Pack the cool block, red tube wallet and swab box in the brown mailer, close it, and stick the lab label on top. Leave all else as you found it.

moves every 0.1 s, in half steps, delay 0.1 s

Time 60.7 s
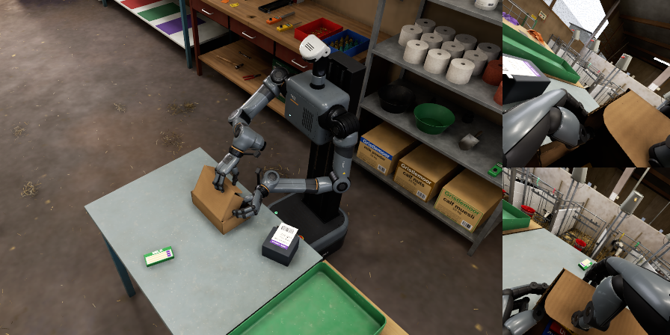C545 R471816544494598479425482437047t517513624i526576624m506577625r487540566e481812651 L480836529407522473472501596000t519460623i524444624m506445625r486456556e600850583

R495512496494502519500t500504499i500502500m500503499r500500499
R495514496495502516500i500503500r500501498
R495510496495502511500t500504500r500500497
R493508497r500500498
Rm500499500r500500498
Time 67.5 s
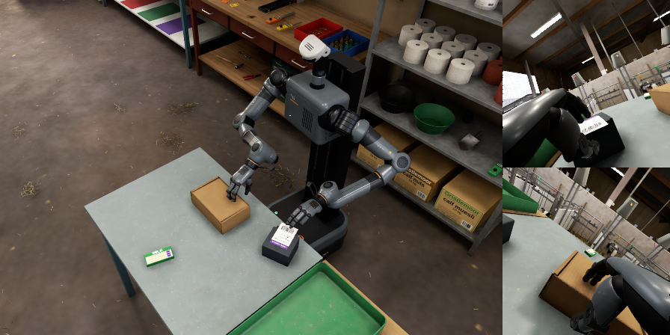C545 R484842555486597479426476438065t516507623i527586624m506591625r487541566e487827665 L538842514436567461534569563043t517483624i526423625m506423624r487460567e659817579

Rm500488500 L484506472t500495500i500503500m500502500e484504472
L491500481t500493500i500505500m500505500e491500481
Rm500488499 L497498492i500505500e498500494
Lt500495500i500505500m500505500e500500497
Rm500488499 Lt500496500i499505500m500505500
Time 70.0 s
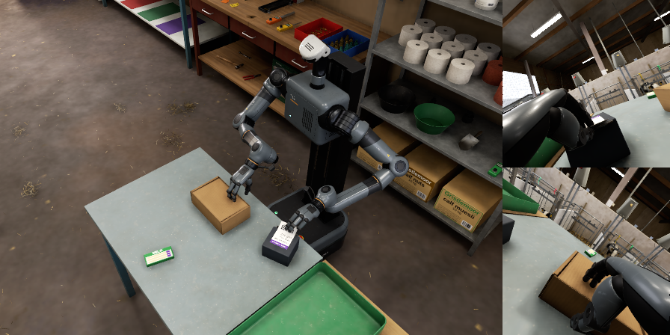C545 R484842555486597479426476437062t516507623i527586624m506586624r487541566e487827665 L536841510436567461534570563000t517460622i524445625m506441623r487459561e657817575

Rm500494500 L501500502t501491497i499510496
Lt501490497i499511496m500505498r500499498
L501500502t501490496i499513495m500506497
L501498502t501489496
Rm500495500 Lt501488496i499513495r500500499
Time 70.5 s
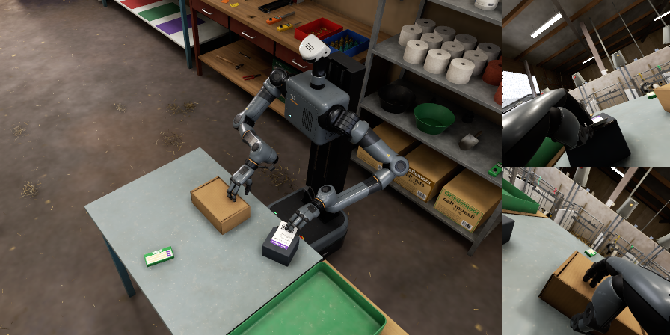C545 R484842555486597479426476437062t516507623i527586624m506586624r487541566e487827665 L536841510436567461534570563000t517458622i524445625m506442623r487458558e657817575

Li499513495
Lm500505498r500500499
hold
hold
R497478502503498498500t500506500i499494500m500493500 L500482500i499514494
R488446504503492498500t500512500i499488500m500488500e479476495 L500460497e510466476
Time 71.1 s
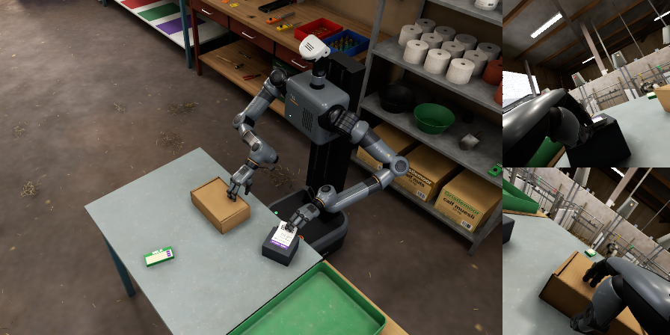C545 R484842555486597479426476437062t516507623i527586624m506586624r487541566e487827665 L536841510436567461534570563000t517458622i524445625m506443623r486458557e657817575

R464430509506472498500t500512500i499488500m500488500 L498438494e513448463
R439442517512454499500t500511500i499489500m500490500 L497422492t502490496i499511496m500503499e509440459
R418458523512446499500t500508500i500495500m500495500 L490416493t502493498i499509497e508436457
R406472526512444499500t500502500i500496500m500497500 L483416493498502501500m500503499e500438456
R401482527512444499500t500503500m500499500 L454420498496510505500t502491497e483456446
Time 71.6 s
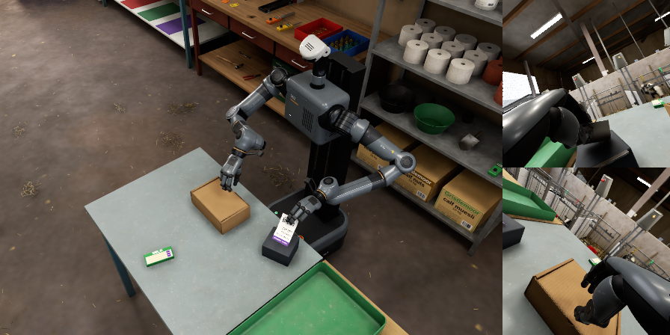C545 R470829559494599485452484414031t517523624i526571625m506570624r487541566e474815673 L535822508436567462534569563000t516459623i524448625m506444623r486458557e660800564

R401488527512446499500i500498500m500498500 L425428510497518510500t502491497m500502499e462474434
R405496522513446501500t500501500i500499500m500500501 L403450523497522512500e443496428
R409500517513444501500t500501500 L395474536495522511500
R421500508513444498500i500501500m500501500 L394492548497520510500m500503499
R440498499512448499500 L395502556496518508500t502489495i499509496m500504498
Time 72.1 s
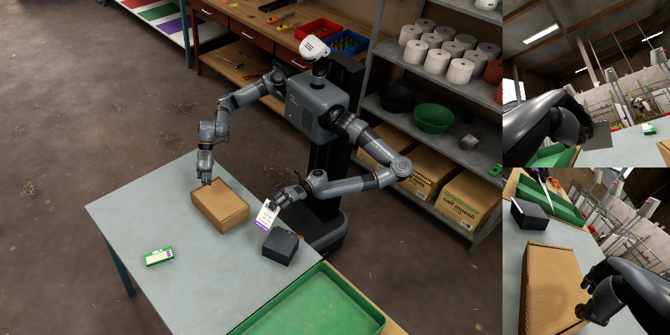C545 R445827565499600496500496400028t517524624i525568625m506569625r487541566e467800673 L512808514425560471539574555000t516459623i524448625m506444623r486458557e644799546

R470498497507466500500 L397508562496514505500t503487495i499510496m500505498
R492500499 L401510567497512502500t503486495e405542460
L402512576496512498500i499511496e400540468
L404516579496512495500e396544479
L405518581496510495500e394548490
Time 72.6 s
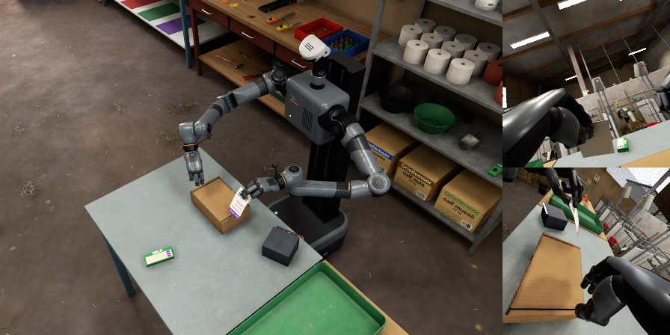C545 R439826565500600500520500402028t517525624i526569625m506569625r487541566e467796667 L486811532421558478543577548000t516459623i524449625m506444623r486458557e619811536

L408520581496510495500e396546499
R500500500 L416522578496512495500e405540509
L431522568498512497500e423532514
L460514544e455518510
hold
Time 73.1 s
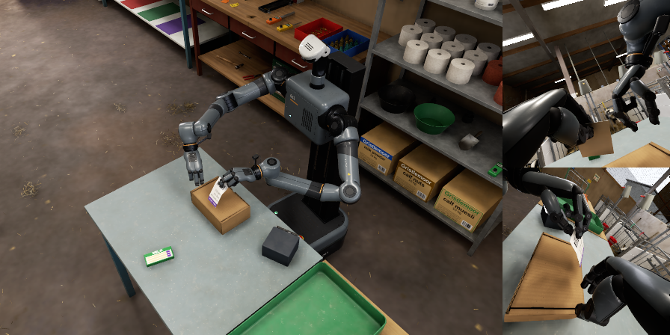C545 R439827565500600500520500402028t517525624i526569625m506569625r487541566e467796667 L464816550422560483550576541000t516459623i524449625m506444623r486458557e597820538

Lt503489496i499510496m500503499
Lt503491497i499508496m500502499
hold
hold
R500500503
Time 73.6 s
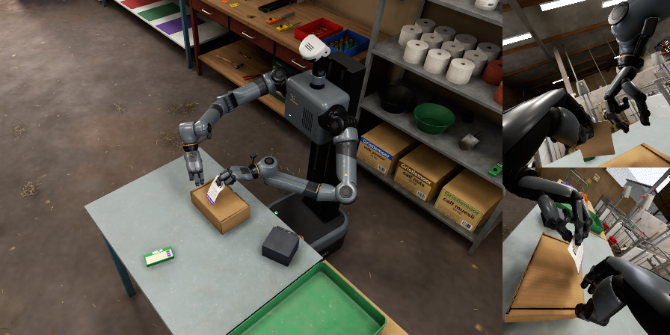C545 R439827565500600500520500402028t517525624i526569625m506569625r487541566e467796667 L464816551422560484550576541000t517459623i524448625m506444623r486458557e597820538

hold
hold
hold
L499524498505492506500
R504502495 L500548500510484510500
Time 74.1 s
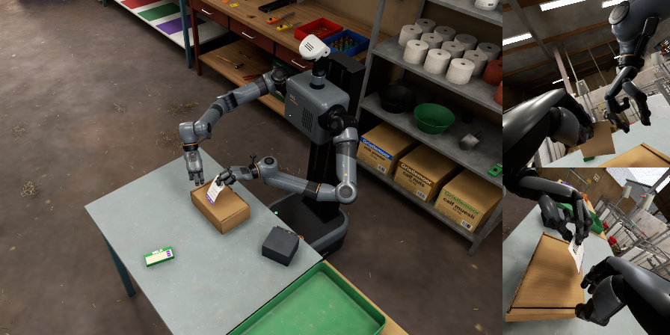C545 R439827565500600500520500402028t517525624i526569625m506569625r487541566e467796668 L464818551421559483547577543000t517459623i524448625m506444623r486458557e597822539

R527512468 L509558506510486507500m500503499
R551520438 L517552513505492504500e512526523
R564526421 L521550515e516516515
R562528423 L519548513e518512514
R547532442 L515548511e515512514
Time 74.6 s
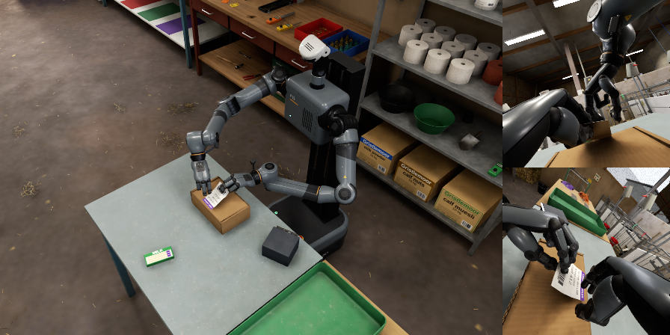C545 R451832550500600501520501402028t517525624i526569625m506569625r487541566e471797656 L467832554420557480541576550000t517459623i524448624m506444623r486458557e600830546

R530534463 L510544510e511510512
R514536482 L503528508
R504534495
R500522500
R500510503
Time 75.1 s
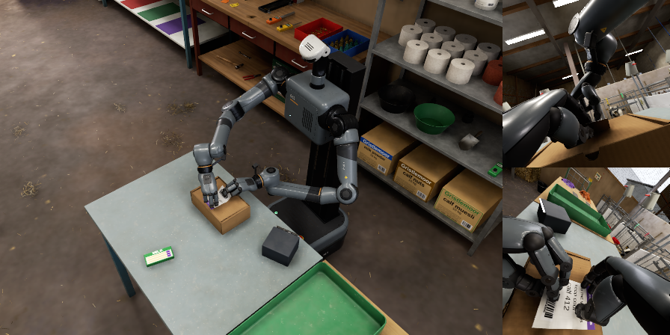C545 R455839545500600500520500402028t517525624i526569625m506569624r487541566e475800652 L469838555420557480542576550000t517459623i524448625m506444623r486458557e601831548

R500508503500502500500 Lt502489496i499510496m500503498
Lt503487495m500504498
Ri500499500 Lt503486494i499511495m500505497
Rt501500500 Lt502489496i499509497m500504498
Rm500501501 L499492498502500496500t501497499i500503499m500501500
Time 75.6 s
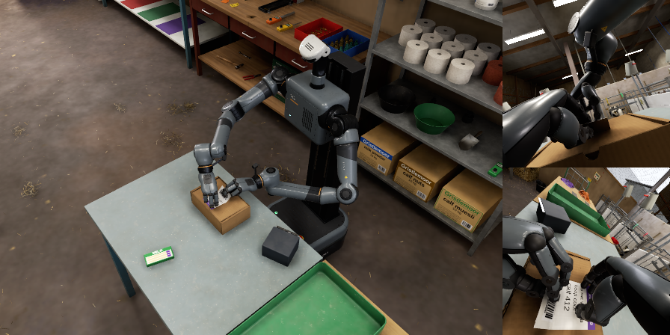C545 R455839545500600500519500402028t516525623i526569625m506569624r487541566e474800653 L468838555420557480542576550000t517459623i524448625m506445623r486458557e601831548

R500510503 L498488497507500493500t500501500i500499500m500499500
L496486495509498491500t500501500i500498500m500498500
L498486497507498493500t500499500i500499500m500499500
L499490498504500495500t500498499i500499500m500499500
Lt501500499i500496500m500496500
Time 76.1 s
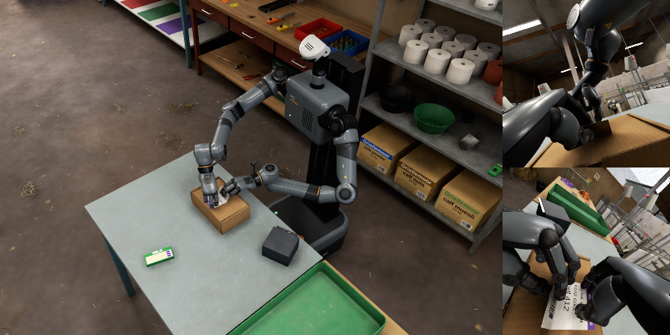C545 R455839545499600499519500402027t517524623i525569624m506568624r487541566e474800653 L468836554424563483546570554002t515464624i524447625m506443623r486458557e600830547

Lt502508499i501487500m500489501r500501504
Rm500502501 Lt502510499i501487500m500489502r500502506
Rm500502502 Lt502510499m500493501r500502507
Lt503506499m500499501r500501505
Ri500501500 Lt503504499r500500504
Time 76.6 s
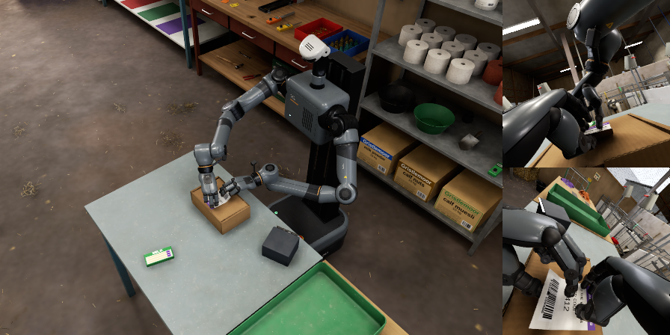C545 R455839544499600499519499402027t517524623i525568624m506568624r487541566e474800653 L468836554424563483546570554026t516476623i525434625m506432624r487460564e600830546

Rm500503502 L501500504502500499500t503502500
Rt501501500m500504502 L507498510505500496500t502501500
L513496515505502494500t502500501
R495510504502500499500m500505502 L522496521507502490500t502498501
L532496527509500489500
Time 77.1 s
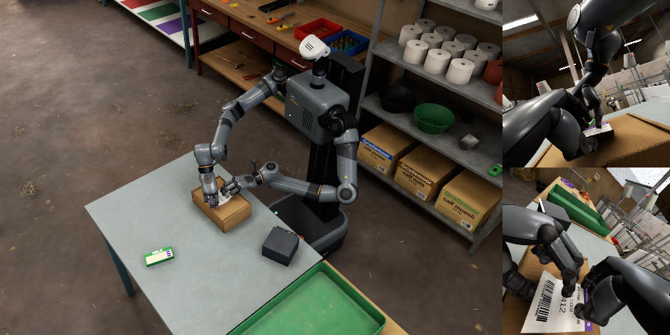C545 R455839545500600499520499402028t518524624i526569624m506567624r487541566e474800653 L470835556427567485549567556028t517477624i525433625m506433625r487460566e601830546

Rm500505502 L537496530509500489500t501497500e518494494
Rt498501500m500505501 L535494531510500490500t501497500e516492495
Rt497501500m500499499 L524496520507500493500e510496497
L511496509t501498499
Rt496501500m500497499 Lt500499499
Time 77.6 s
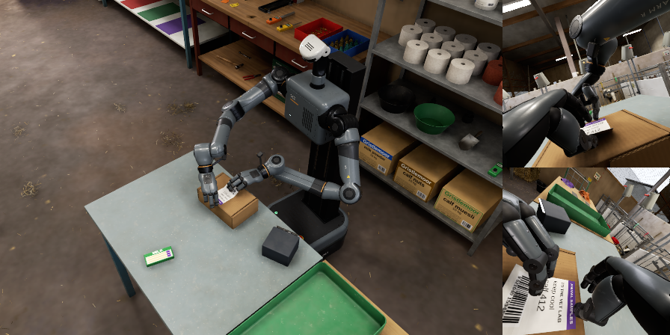C545 R455839545500600500519500402029t520525623i526569624m506571625r487541566e475800652 L477835562432572489553560560023t518473624i525433625m506433625r487460566e604829546

Rt495501500 L501498502
Lt499500500
Rt495500500
L496504495t499501501
L496506495
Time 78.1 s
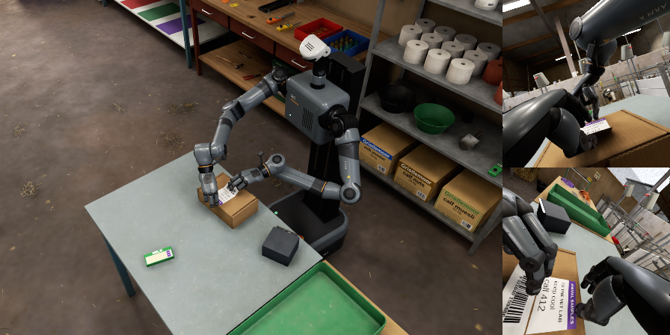C545 R455839545500600500519500402027t516526623i526569624m506569625r487541566e475800652 L477835562432572489553560560023t517473623i525433625m506433625r487460566e604829546

hold
Rt498499501 L496502498
hold
Rt499498501
R497506502t500498500
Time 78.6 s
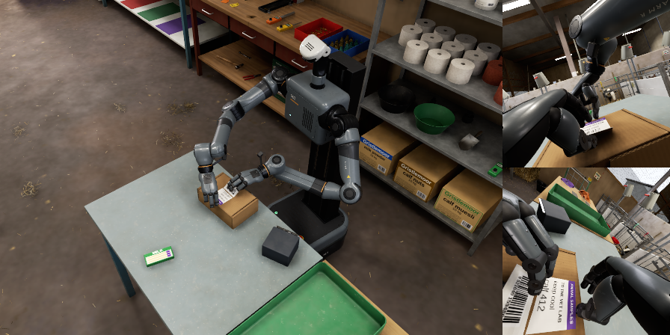C545 R455839545500600500519500402027t515526624i526569624m506569625r487541566e475800652 L477835562432572489553560560024t517474624i525433625m506433625r487460566e604829546

R497486502
R502470503499496498500t500497500
R517468507497488500500t501499500 Lt500500499
R531482515500482500500t502500500
R536498526
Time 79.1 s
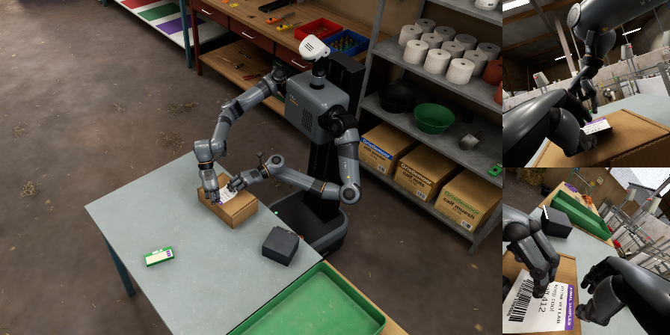C545 R459834546500600500527500404029t516524624i526569624m506569625r487541566e473799654 L477835561432572489554559560023t517473623i525433625m506433625r487460566e604829546

R535512531500496500500
R524522527
R515526517 Lt500500501
R506530505
R502528499
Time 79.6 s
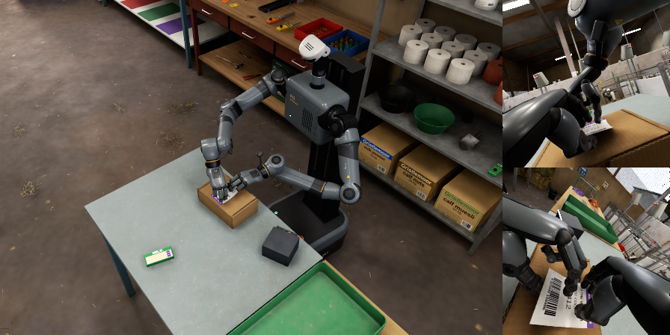C545 R464839552500600499528499404029t517524624i526569624m506569625r487541566e472805661 L477835562432572489554559560024t517473624i525433625m506433625r487460566e604829546

R500522500t500501500
L501502502
L504502505503500498500
L509502509505500496500
Rt501502500 L512500513504500495500
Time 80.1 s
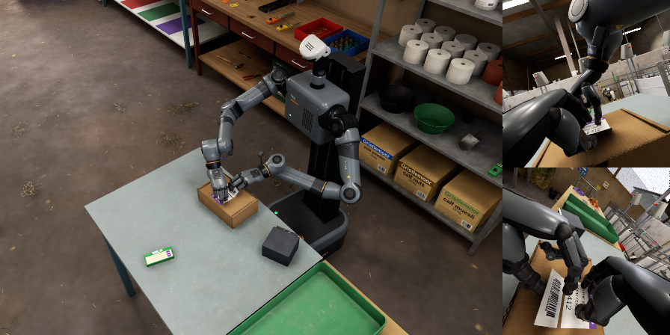C545 R464840552499600500528500404029t516524624i526569624m506569624r487541566e473805661 L478835563432573490554558561023t517473624i525433625m506433625r487460566e604829546

L513500515505500494500
L513500515507500493500
L513500511505500494500
L506500505
L500502500502500499500
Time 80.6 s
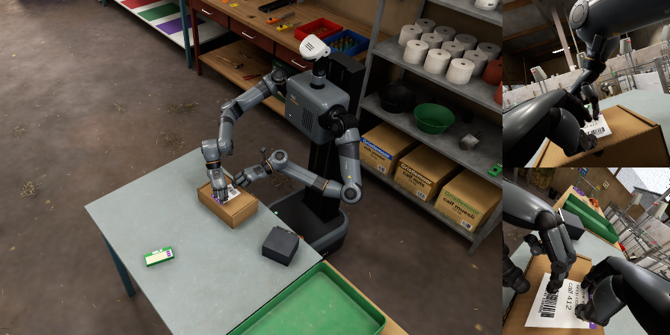C545 R464840552499600500528500404029t516524624i526569624m506569624r487541566e473805660 L482835567436577493557553563023t517473624i525433625m506433625r487460566e606830546

hold
Rt501503499
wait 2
L499498498
hold
Rt501506500i500498500m500498500r500500499 L499500498
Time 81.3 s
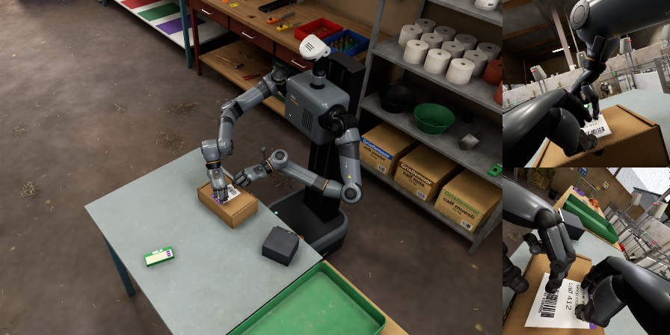C545 R464840552499600499529499404029t516524623i526569624m506569624r487541566e472805661 L482834567436577493557552563023t517473624i525433625m506433625r487460566e606830546

Rt501510498i500496499m500496499r500500497
Rt501511498i500495499m500495499
Rt501508499i500497500m500498500r500500497
R502502499t501504500i500501501m500501501r500500497 L518488484500502500500t500506500i501494500m500494500e522480486
R504486499t501501500 L546470464t500508500i501492500m500492500e557456473
